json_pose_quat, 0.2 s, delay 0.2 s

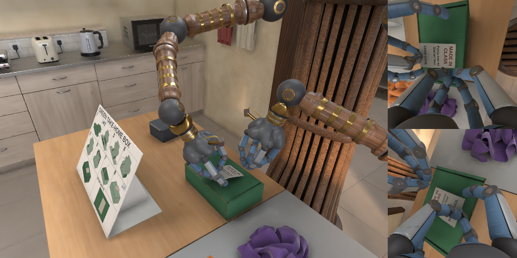R 614 2 915, -41 40 -82, 71 -43 -56, 0, tips 0 15 152, 47 0 178, 0 15 180, -132 0 166. L 523 47 937, 27 -23 -94, -76 -65 -6, 6, tips 0 14 177, 11 -2 178, -3 -11 178, -13 3 178. Base. Camera 1117 470 1487, -55 -67 -50, -77 64 -1
{"right": {"position": [0.614, 0.002, 0.915], "rotation": [0.284, -0.841, -0.451, 0.091], "gripper": 0.000, "thumb": [0.000, 0.015, 0.152], "index": [0.047, 0.000, 0.178], "middle": [0.000, 0.015, 0.180], "ring": [-0.132, 0.000, 0.166]}, "left": {"position": [0.523, 0.047, 0.937], "rotation": [0.048, 0.891, -0.417, 0.173], "gripper": 0.006, "thumb": [0.000, 0.014, 0.177], "index": [0.011, -0.002, 0.178], "middle": [-0.003, -0.011, 0.178], "ring": [-0.013, 0.003, 0.178]}, "base": [0.000, 0.000, 0.000]}

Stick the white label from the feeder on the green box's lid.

{"right": {"position": [0.615, 0.001, 0.907], "rotation": [0.272, -0.844, -0.456, 0.077], "thumb": [0.000, 0.014, 0.153], "index": [0.048, 0.000, 0.178], "middle": [-0.001, 0.007, 0.176]}, "left": {"position": [0.533, 0.003, 0.912], "rotation": [0.040, 0.886, -0.413, 0.209], "gripper": 0.000, "thumb": [0.000, 0.014, 0.176], "index": [0.008, -0.003, 0.177], "middle": [-0.003, -0.008, 0.176], "ring": [-0.010, 0.003, 0.176]}}
